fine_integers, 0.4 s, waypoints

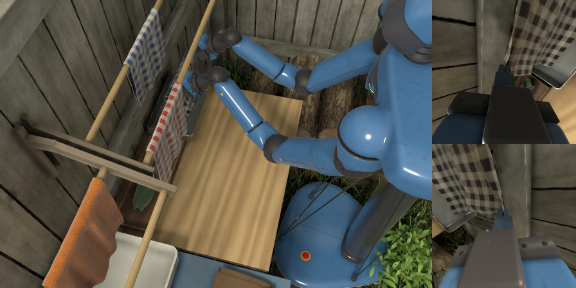R 784 -189 235, 81 11 -57, 57 8 82, 2. L 756 4 235, 81 12 -58, -57 -8 -82, 2. Base. Camera 155 811 1423, 25 -47 -85, -91 -41 -5
78358,-18922,23495,15480,17727,9245,228,75608,385,23469,-17443,15053,-7786,237,0,0,0

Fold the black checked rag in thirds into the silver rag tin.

78286,-18925,23644,15419,17696,9250,178,75576,391,23667,-17328,15007,-7779,177,-6,3,1
